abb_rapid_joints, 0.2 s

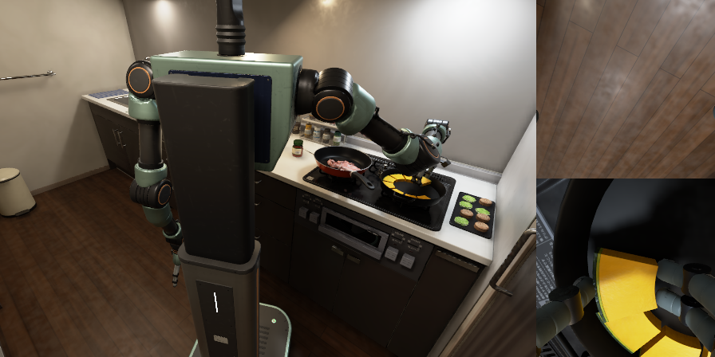R joints 21 53 62 44 -82 -155, 485 -668 940, 14 -14 -98, -66 72 -20, 42, tips 0 -30 146, 12 30 147, -12 30 147. L joints -17 6 43 0 -20 1, 140 315 504, 10 9 -99, -99 4 -9, 126, tips 0 75 145, 12 -74 147, -12 -74 147. Torso joints 796. Base. Camera -576 -228 1487, 84 18 -51, 22 -98 2
T_ROB_R: MoveAbsJ [20.8,53.0,61.9,44.0,-82.1,-154.7], vmax, fine, tool0;
T_ROB_R: g_MoveTo 42.5;
T_ROB_R: Set_thumb [0.0,-30.0,145.7];
T_ROB_R: Set_index [11.5,29.5,146.6];
T_ROB_R: Set_middle [-11.5,29.7,146.6];
T_ROB_L: MoveAbsJ [-17.0,5.6,42.8,-0.5,-20.3,0.6], vmax, fine, tool0;
T_ROB_L: g_MoveTo 126.1;
T_ROB_L: Set_thumb [0.0,75.1,145.5];
T_ROB_L: Set_index [11.5,-74.1,146.5];
T_ROB_L: Set_middle [-11.5,-74.1,146.5];
Set_torso [796.4];
Set_base [0.0,0.0,0.0];

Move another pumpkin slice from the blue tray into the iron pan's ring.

T_ROB_R: MoveAbsJ [20.6,52.2,60.9,43.3,-80.8,-155.1], vmax, fine, tool0;
T_ROB_R: g_MoveTo 27.7;
T_ROB_R: Set_thumb [0.0,-23.6,144.5];
T_ROB_R: Set_index [11.5,25.2,145.8];
T_ROB_R: Set_middle [-11.5,25.3,145.7];
T_ROB_L: MoveAbsJ [-17.0,5.7,42.8,-0.4,-20.2,0.5], vmax, fine, tool0;
Set_base [0.2,0.2,0.0];
